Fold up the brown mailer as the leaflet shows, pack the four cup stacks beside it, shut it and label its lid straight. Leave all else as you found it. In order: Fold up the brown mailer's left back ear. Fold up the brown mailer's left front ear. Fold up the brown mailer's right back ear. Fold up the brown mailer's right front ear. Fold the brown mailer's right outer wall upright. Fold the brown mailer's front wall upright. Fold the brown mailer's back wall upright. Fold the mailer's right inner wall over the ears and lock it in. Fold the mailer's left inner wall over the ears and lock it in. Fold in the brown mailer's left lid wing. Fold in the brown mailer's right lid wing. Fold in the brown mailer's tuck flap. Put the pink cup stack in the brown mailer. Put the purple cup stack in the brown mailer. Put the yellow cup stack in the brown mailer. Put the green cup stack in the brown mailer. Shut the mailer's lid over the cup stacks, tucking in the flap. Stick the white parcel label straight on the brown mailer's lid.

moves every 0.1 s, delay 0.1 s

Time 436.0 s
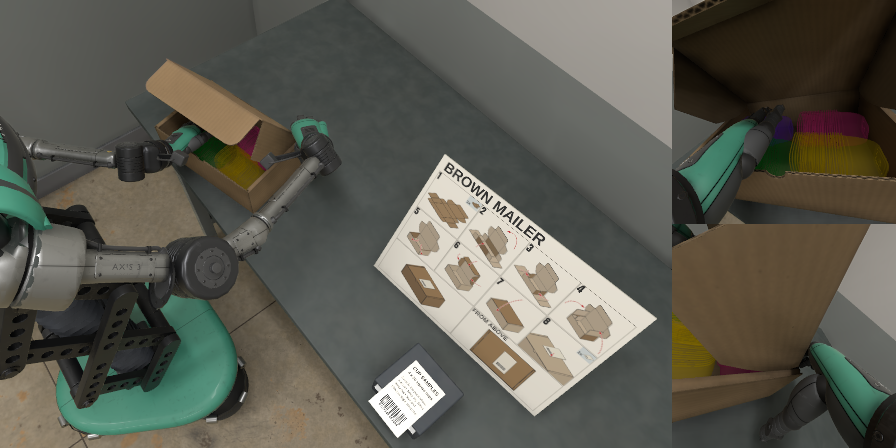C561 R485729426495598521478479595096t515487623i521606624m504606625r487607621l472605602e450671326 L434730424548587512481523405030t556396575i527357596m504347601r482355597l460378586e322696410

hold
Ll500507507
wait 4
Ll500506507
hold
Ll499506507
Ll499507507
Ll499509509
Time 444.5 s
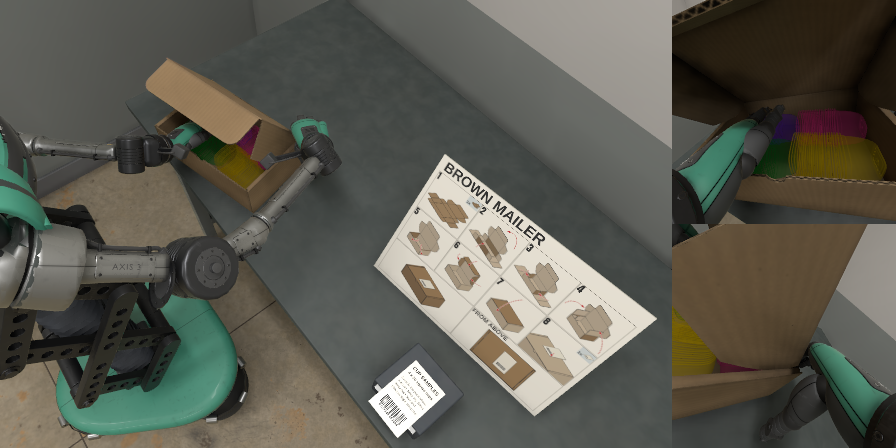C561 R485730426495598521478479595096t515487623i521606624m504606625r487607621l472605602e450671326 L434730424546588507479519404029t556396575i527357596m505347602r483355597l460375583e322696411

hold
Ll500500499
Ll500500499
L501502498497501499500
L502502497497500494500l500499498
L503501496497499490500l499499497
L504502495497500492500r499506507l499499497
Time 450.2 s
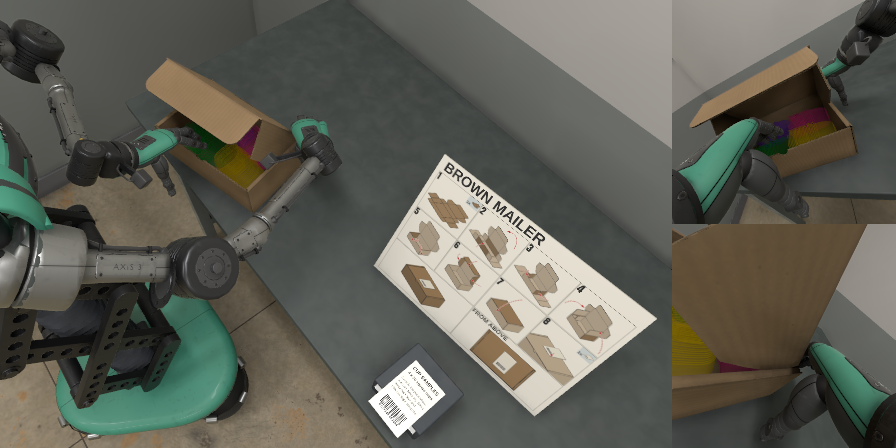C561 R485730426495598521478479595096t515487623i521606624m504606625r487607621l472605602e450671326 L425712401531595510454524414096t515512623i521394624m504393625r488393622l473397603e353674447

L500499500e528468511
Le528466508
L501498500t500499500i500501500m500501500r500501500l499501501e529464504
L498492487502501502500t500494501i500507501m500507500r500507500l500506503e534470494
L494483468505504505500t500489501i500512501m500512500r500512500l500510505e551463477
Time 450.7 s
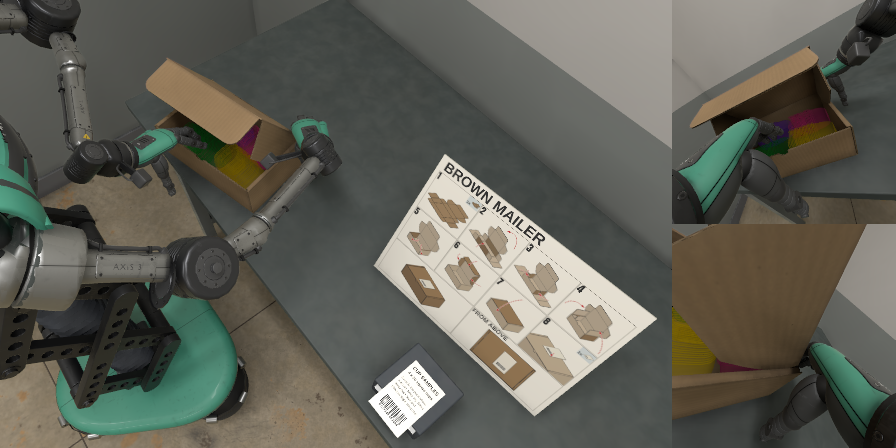C561 R485730426495598521478479595096t515487623i521606624m504606625r487607621l472605602e450671326 L425712401530595510454524415096t515512623i521394624m504394625r488393622l472397603e367657452

L494471464507506507500t500485501i500515501m500512500r500511500e558446469
L500460475507506507500t500486500i500513500m500512500r500511500l500507503e544439475
L505452488505506506500t500488500i500511500m500512500r500511500l500509502e521447490
L508446496502506506500t500494500i500503500m500503500l500506501e506452499
L511446502502505505500t501481499i500510500m500506500r500506500l500504500e500447502
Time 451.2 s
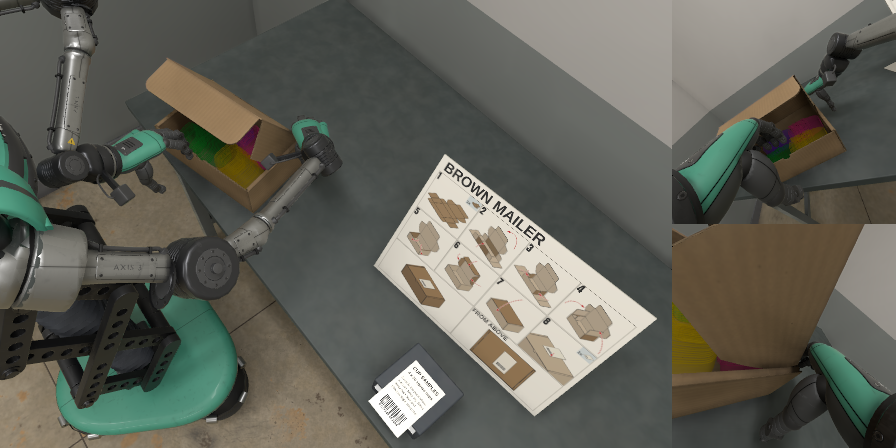C561 R485730426495598521478479595096t515487623i521606624m504606625r487607621l472605602e450671326 L423696389523596517444528422067t515494624i521414625m504411625r488410622l472410609e389632441

L514448505502504504500t500499500i500501500m500503500r500502500e495439500
L520459510502503503500t500491500i500506500r500501500e490442500
L528473520502501501500t499507500i500497500e486459504
L535486530503499499500e486480510
L539493536503498498500e489495511
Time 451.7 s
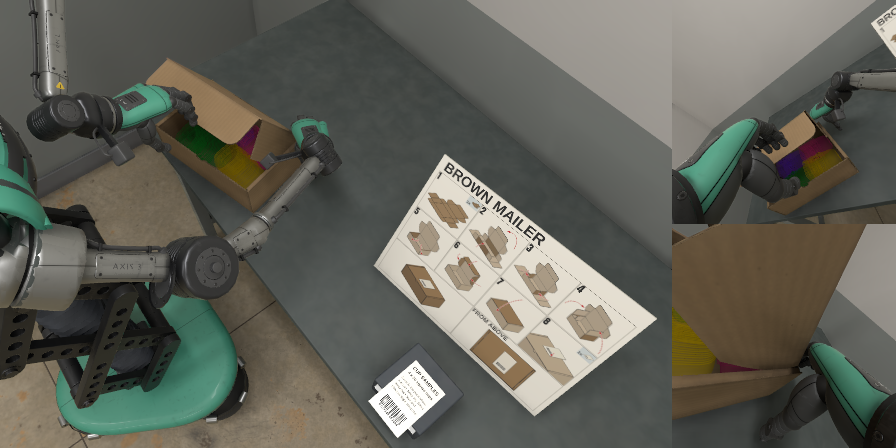C561 R485730426495598521478479595096t515487623i521606624m504606625r487607621l472605602e450671326 L432674394518596520438527427051t515484624i521420626m504416625r488415622l472414609e385605443

L540498538503498498500t500503500e493501508
L538501537503498497500e495507508
L530509528504498496500
L516523515506499494500
L503532501510500493500t500496500i500504500m500505500r500505500l500505500
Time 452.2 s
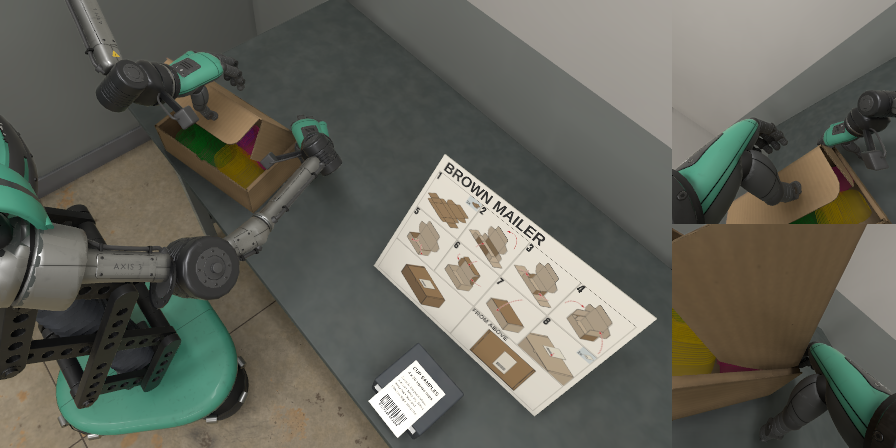C561 R485730426495598521478479595096t515487623i521606624m504606625r487607621l472605602e450671326 L452673412521594526441533426058t515490624i521417625m504416625r488415622l472414609e382606447

L492534488513500491500t501491500m500502500
L488533483510500492500t500498500i500502500m500502500r500502500l500503500e523521477
L489535486t500494500i500503500m500502500r500502500l500501500
L492536490t501489498i500507499m500505499r500503500l500502500
L494535493t502480497i500512499m500507499
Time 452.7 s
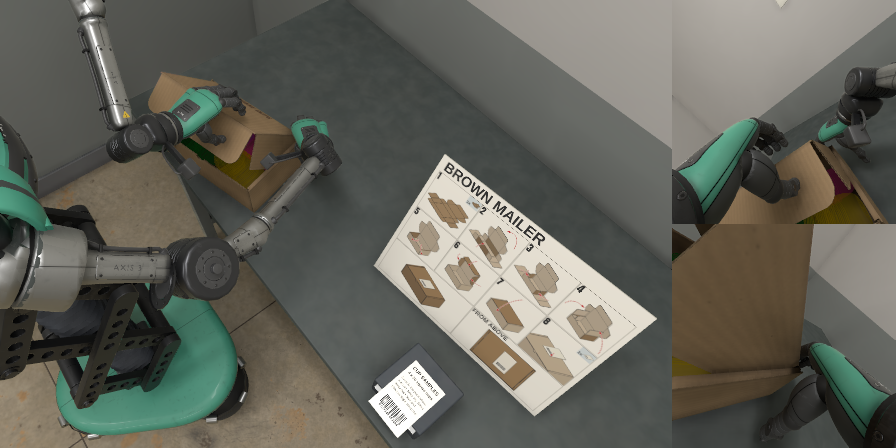C561 R485730426495598521478479595096t515487623i521606624m504606625r487607621l472605602e450671326 L450690409531586540446550432051t515485624i521420625m504419625r488419622l472418609e391616438

L496528495503500497500t502478495i500513498m500508498r500504500l500503500e505529493
L498517498509500493500t501486497i500508499m500506499r500507500l500507500e505529490
Ri501499500 L500509501514500490500t500497500i500503500m500504500r500509500l500509500e508521483
L501506502516500488500t499506502i500499501m500501501r500508500l500508500e512510475
Ri501498501 L502504502512500490500t500507502m500499501e512503474
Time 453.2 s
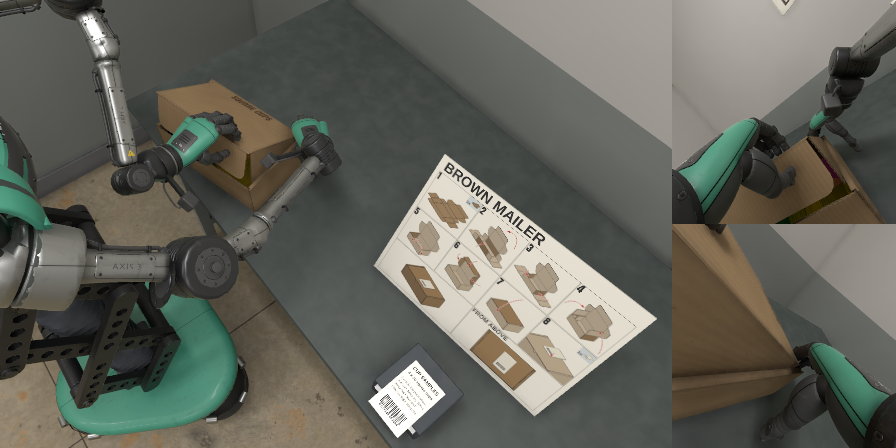C561 R485729426495598521478479595096t515487623i520607624m504606625r487607621l472605602e450671326 L448701406538579548451562438025t516469622i521431624m504429624r488428622l472426609e395630432

L502502502506500495500i500498501
Ri502498501 Lt500510501i500494500m500496501r500492500l500492500
Lt501509501i500495500
Lt501509501
Ri502497501 Lt500506501
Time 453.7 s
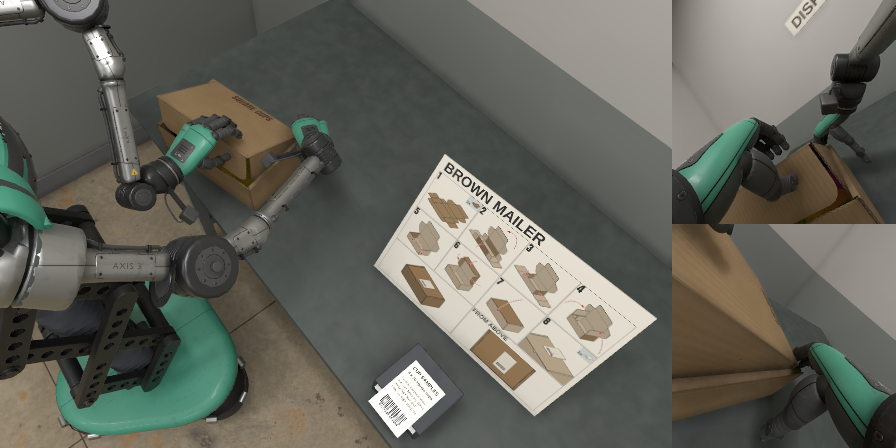C561 R485729426495598521478479595096t515487623i521606624m504606625r487607621l472605602e450671327 L449702407545569556457572445040t515481624i521426625m504426625r488426622l472424609e398630426

R500500500500500500500 L500500500m500499500
Lt500501500
Ri501500500 Lt500499500
Lt500498500
Ri501502499 Lt500497500
Ri501503499 Lt500496500
L500502500e502499495
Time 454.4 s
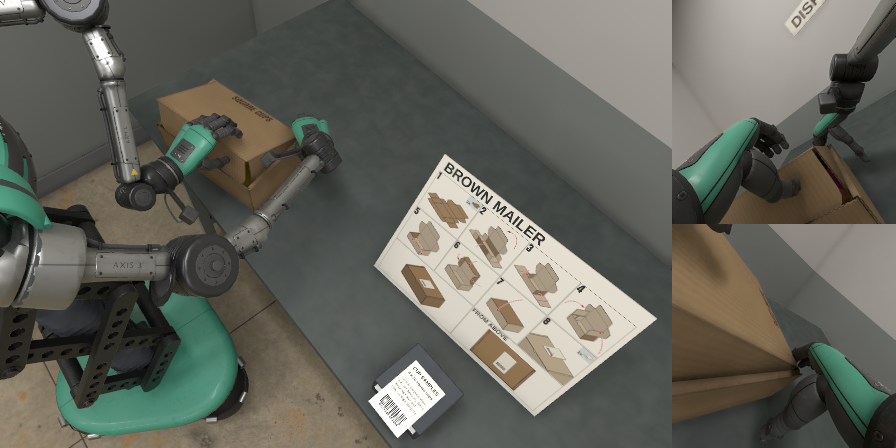C561 R485729427495598521479479595096t515487623i522603625m504606625r487607621l472605602e450671327 L448702407545570556457572445046t515486625i521425625m504424625r488424622l472422609e398630426

L500504499502500499500t500496500e505496488
R500500499i500502499 L500505498503500498500e506497484
L500506498503500498500t500497500e506498483
L500506499503500498500e505499485
L499507499503500498500e505500483
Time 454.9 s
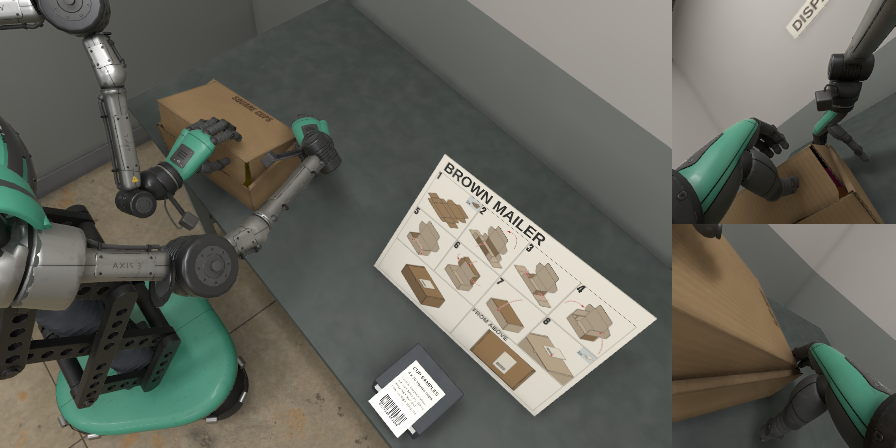C561 R485729426495598521479479595096t515487623i521605624m504606625r487607621l472605602e450670327 L448704406546567558458574447042t514482625i521425625m504424625r488424622l472422609e400629420

L499507499504500497500t502499500e505501480
Ri501503499 L500506500504500497500e504501482
L501505500e503503486
L501503501501500499500
Lt502500500
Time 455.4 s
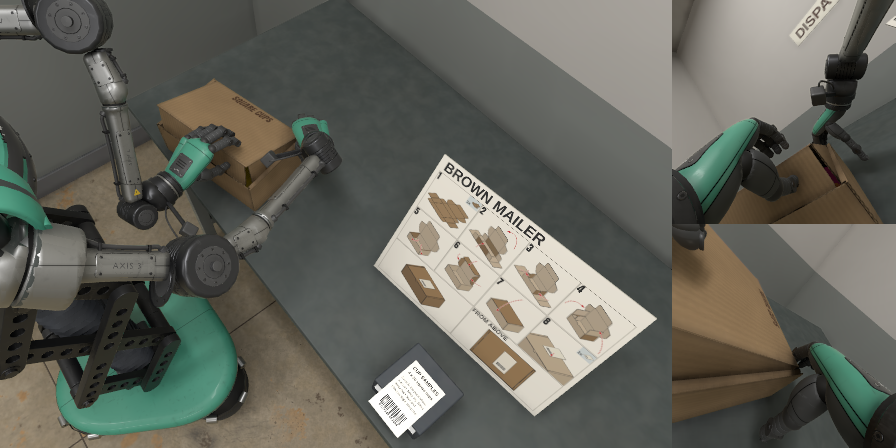C561 R485729426495598521479479595096t515487623i521607624m504606625r487607621l472605602e450671327 L447707405549562561461578452041t514481624i521425625m504424625r488424622l472422609e402630412

Lt502501500
Ri501500500
Ri501499500 Lt502501500
L501501501
hold
Ri502500500 Lt502500500
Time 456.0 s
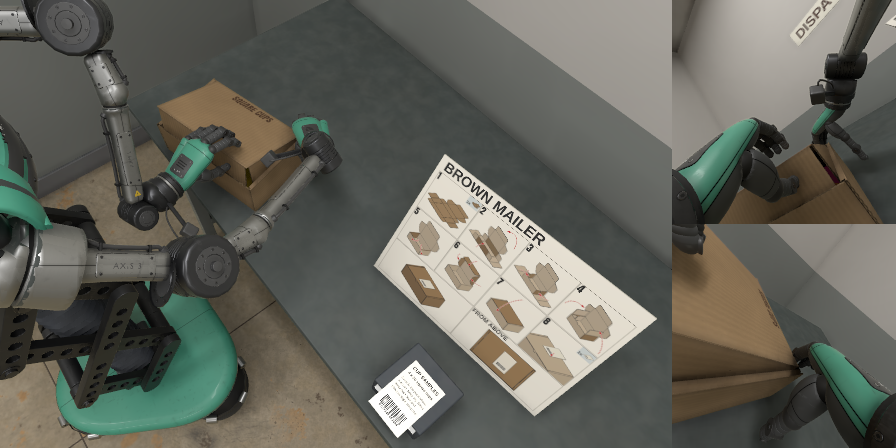C561 R485729427495598521479479595096t515487623i521605624m504606625r487607621l472605602e450671327 L447707405549562561461579452043t515482624i521425625m504424625r488424622l472422609e402630411

Ri502501500
hold
hold
Ri501501500
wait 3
Ri501500500
Lt502499501
Ri501499500
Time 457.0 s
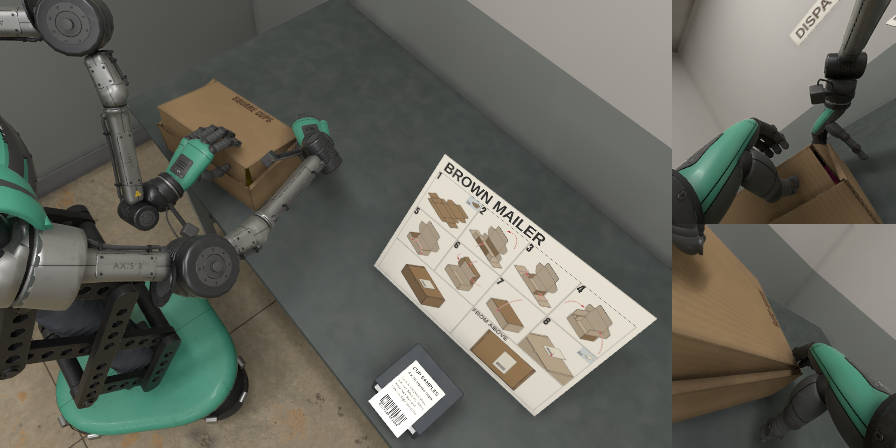C561 R485729426495598521479479595096t515487623i521606624m504606625r487607621l472605602e450671327 L447707405549562561461579452043t515482624i521425625m504424625r488424622l472422609e402630411

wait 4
Ri502502499
hold
Ri502503499 Lt502498500
hold
Lt502498499
hold
hold
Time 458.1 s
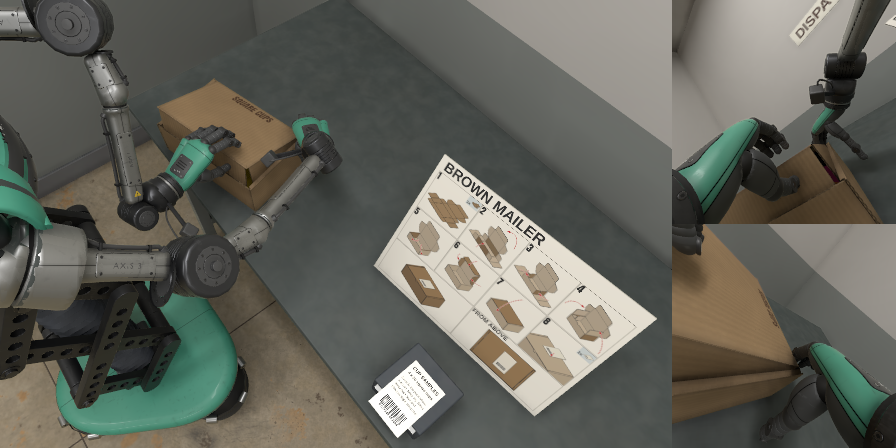C561 R485729426495598520479479595096t515487623i521606624m504606625r487607621l472605602e450671327 L447707405549562561461578452043t515482625i521425625m504424625r488424622l472422609e402630411

hold
hold
hold
hold
Lt502499501
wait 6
Ri501500500 Lt501499500
hold
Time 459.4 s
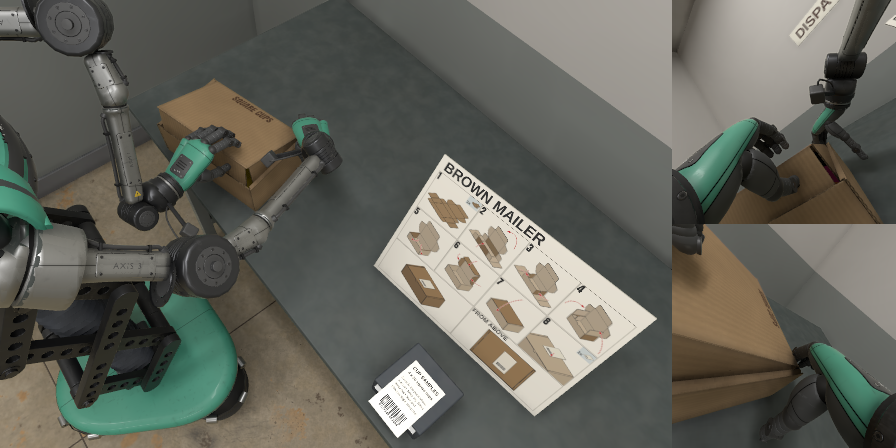C561 R485729426495598521479479595096t515487623i521606624m504606625r487607621l472605602e450671327 L447707405549562561461578452043t515482625i521425625m504424625r488424622l472422609e402630411

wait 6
Ri501500499
Ri501499499
hold
Ri501501499 Lt501498499
hold
Ri502503498
Ri502504498
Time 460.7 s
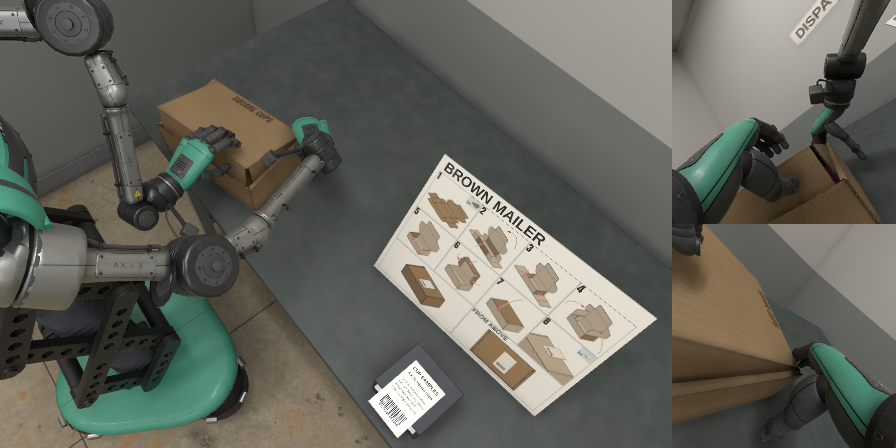C561 R485729427495598521479479595096t515487623i521604625m504606625r487607621l472605602e450671327 L447707405549562561461578452042t515482624i521425625m504424625r488424622l472422609e402630411

hold
Ri502505498 Lt502499501
hold
Ri502505498
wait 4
Ri501502499
hold
L501501501499499501500t501499500
Ri501502499 L500502501497499503500
L500503500494500504500e497501513
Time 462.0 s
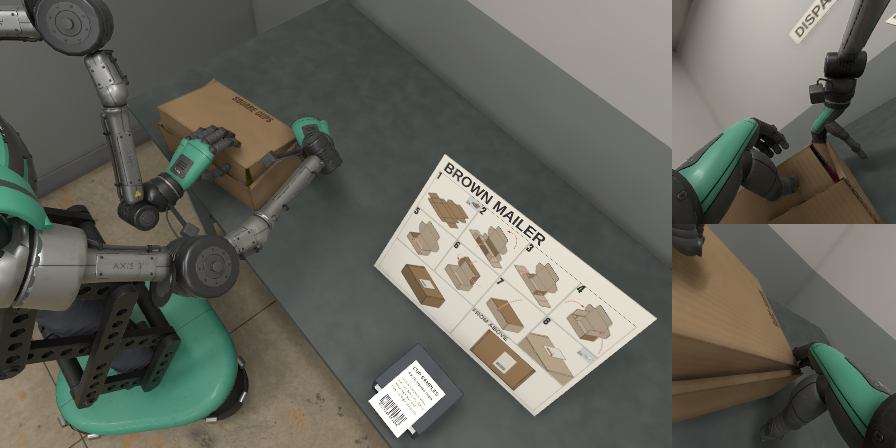C561 R485729426495598521479479595096t515487623i521608623m504606625r487607621l472605602e450671327 L447708405548563561461577450042t515481624i521425625m504424625r488424622l472422609e402630411

L500504500493500505500
L499505499493500505500
L498504499493500506500t501501500e496500515
L498504498491500507500t500501500e494502520
L499504499491500507500t499501500e493502521
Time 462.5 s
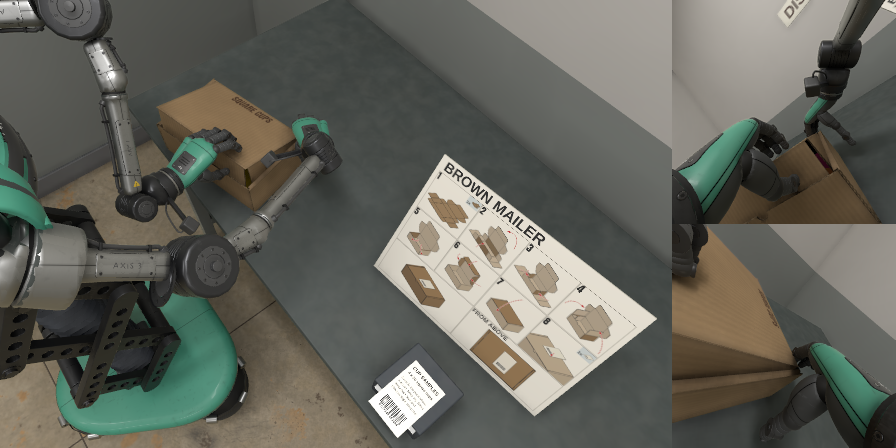C561 R485729426495598521478479595096t515487623i521606624m504606625r487607621l472605602e450671327 L447710404541575552454566441042t516481624i521425625m504424625r488424622l472422609e400629418

Ri501504498 L499503499490500508500e492501521
L498504499488500509500e490502524
L498504499489500508500m500501500e490503522
L499505499493500505500e493506513
L499505499i500501500e496507506
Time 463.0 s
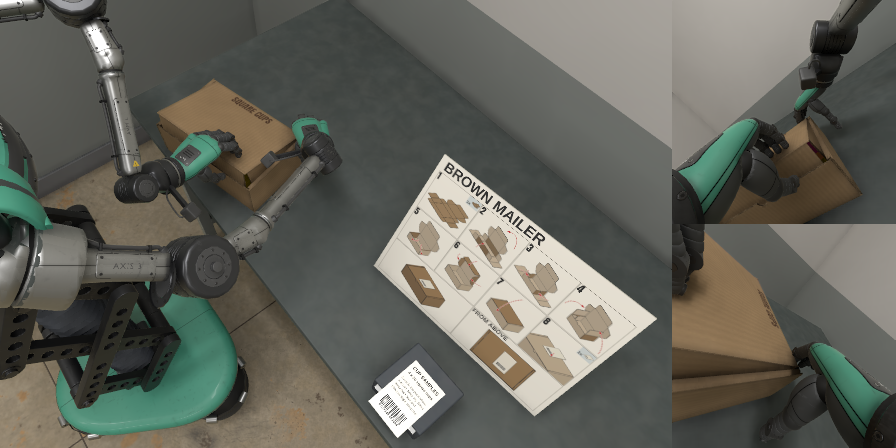C561 R485729426495598521478479595096t515487623i522607624m504606625r487607621l472605602e450671327 L446713403529588537446548431043t515481624i521424625m504423626r488424622l472422609e396630430

L499506499499500501500e498507502
Ri500505497 L499507499499500501500e498507502
L500506499m500502499e498506502
L499506500499500500500e498506502
L499506499e498506502
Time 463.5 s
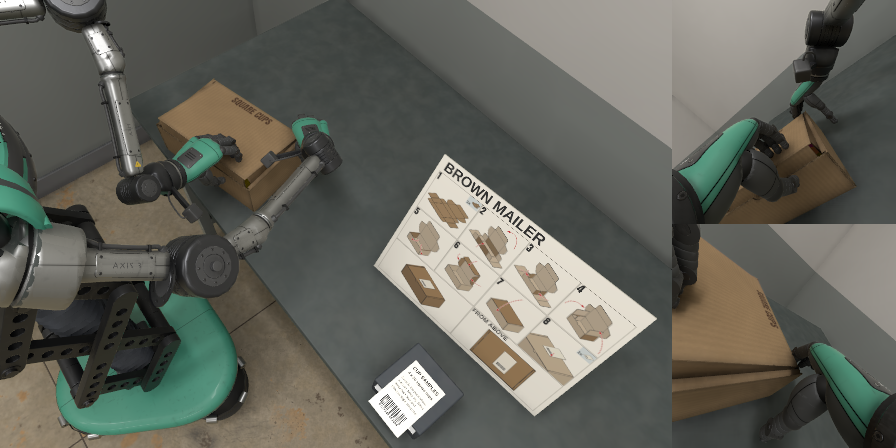C561 R485729426495598521478479595096t515487623i522607624m504606625r487607621l472605602e450670327 L445716402528589536445545430042t515482624i521425625m504424625r488424622l472422609e395634431

Ri500502499 L499506499499500501500m501502500e498506502
L500505499e498506502
Ri500499500 L499506499
L499506500499500500500m500502500
Ri500501500 L499506500
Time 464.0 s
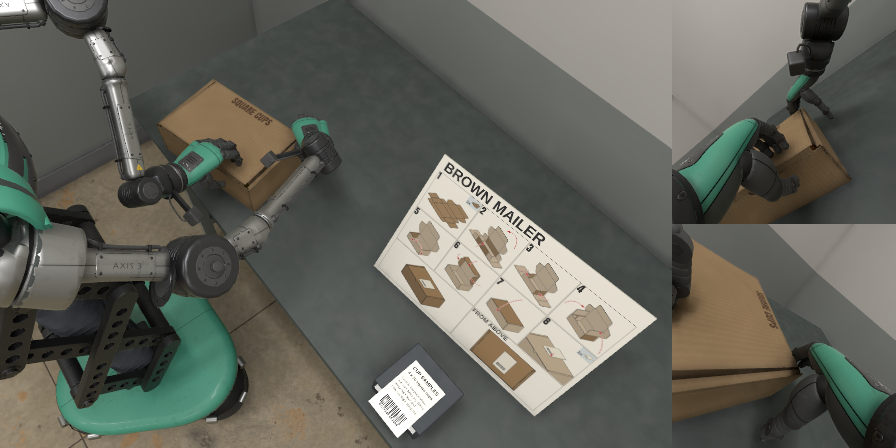C561 R485729426495598521478479595096t515487623i521605625m504606625r487607621l472605602e450671327 L445719402527590535445544429042t515482624i521425625m505424625r488424622l472422609e394637432

L499505500m500503500e498507501
L499504499500500501500e498506501
hold
Ri500501500 Lm499502499
hold
hold
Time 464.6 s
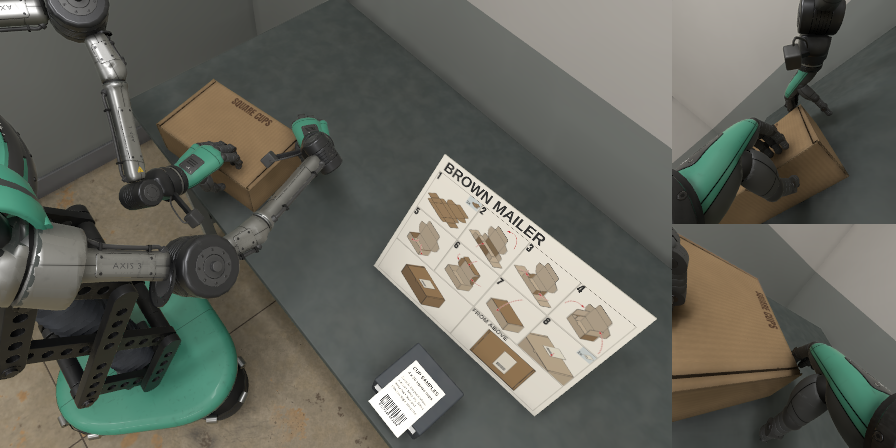C561 R485729426495598521478479595096t515487623i521606624m504606625r487607621l472605602e450671327 L445721402527590534444543429042t515482624i521425625m504425625r488424622l472422609e393640432

hold
hold
hold
hold
hold
Lm501500500
hold
Lm501500501
hold
Lm500500501
hold
hold
Lm499499500
hold
hold
Lm500499500
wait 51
R515494495500503500500t500505501i500496501m500499500r500498500l500499501 L498485497e495500509
R531488488500505500500t500501501i500499501r500499500 L495470495499500500500t500497500i500503500m500503500r500503500l500504500e493495514
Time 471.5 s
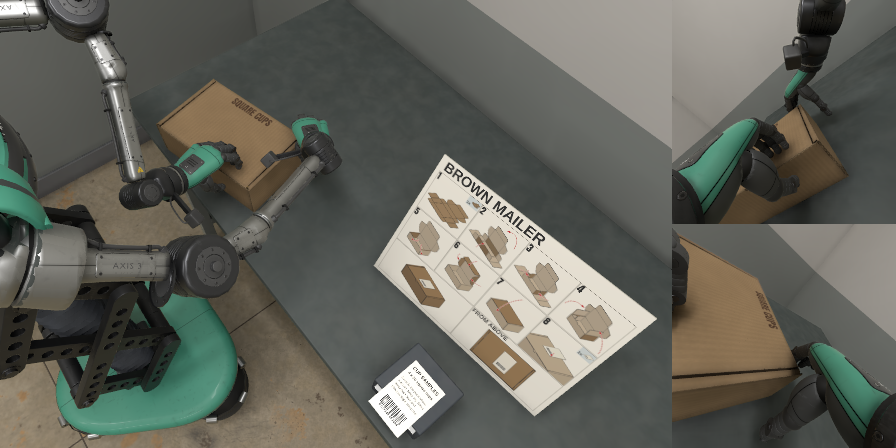C561 R485729426495598521478479595096t515488623i521606624m504606625r487607621l472605602e450671327 L445720402526590534444543429042t515482624i521425625m504424625r488424622l472422609e393640432

R538483480500504500500t500499500i500501500m500501500r500501500l500500501 L492464496498501501500t500496500i500502500m500501500r500505500l500505500
R534481474500502500500m500501500 L491466500498501501500t501484497i500508499m500505499
R526476468r500501500 L487469508498500502500t500497500i500503500m500504500
R515470465 L484471515497500503500t500489498i500506499m500505499
R507467463 L483472518496500503500t499505501i500499500m500501500e481477527
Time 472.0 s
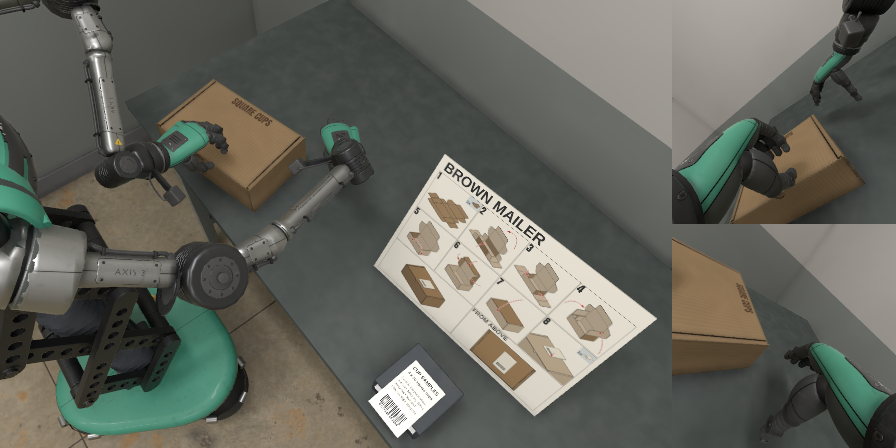C561 R502719413496598521484479596096t515487623i521606624m504606625r487607621l472603603e455666321 L440703402525592531443540428028t516472623i521431625m504429625r488429622l472427609e389633441

R504467465 L483474518496500503500e480478524
R501480478 L489483512e486485516
R500492492 Li500499501
hold
Lt500501500
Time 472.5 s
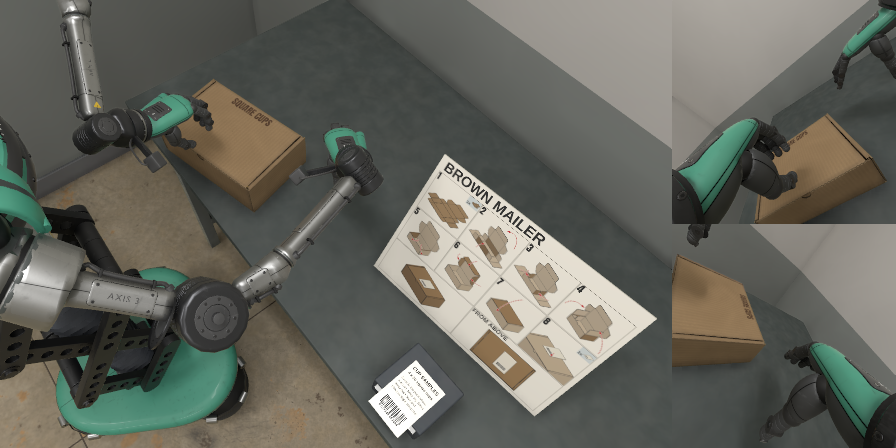C561 R503708402496598521483479596096t515487623i521606624m504606625r487607621l472603603e457664307 L434694408522594527441535427031t515476624i521430625m504429625r488429622l472427609e381625450

hold
hold
hold
R498500500
R494501500500500501500
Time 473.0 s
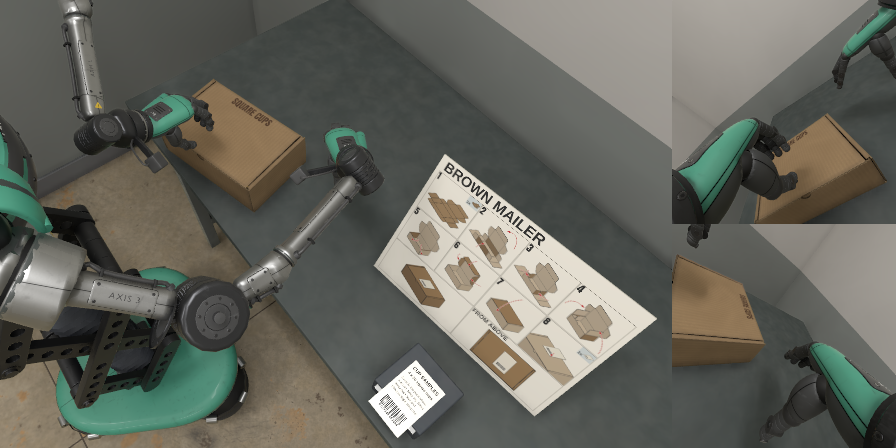C561 R503708402496598521483479596096t515487623i521606624m504606625r487607621l472603603e457664307 L434694408522594527442535427032t515477624i521430626m504429625r488429622l472427609e382625450

R488503499501501502500e495508494
R482503498501502503500e489515492
R478503495501503504500e484519490
R476502492501504504500e481521487
R476501488502505504500e477523483
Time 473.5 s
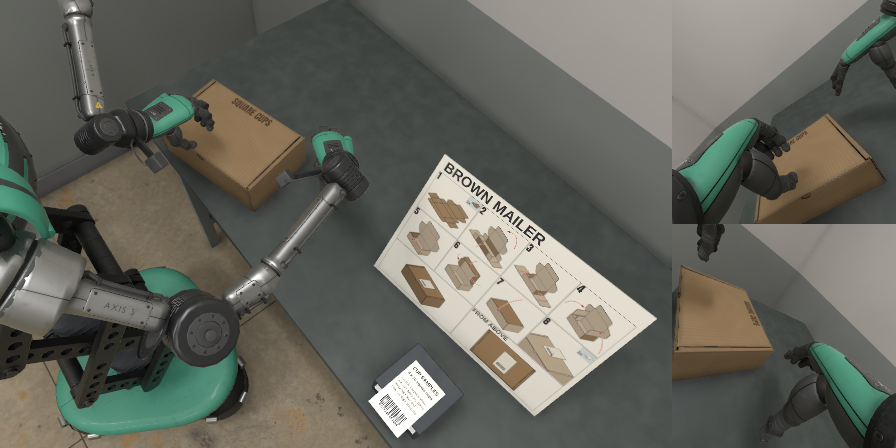C561 R495709401492597522488477596096t515487623i521606624m504606625r487607621l472603603e453670303 L434694408522594527442535427032t515477624i521430626m504429625r488429622l472427609e382625450

R478500482501508504500e473524480
R482498475500510503500e469523477
R485497469500512502500e466520475
R489495464499514501500e464517473
R492493459497516500500e464513473
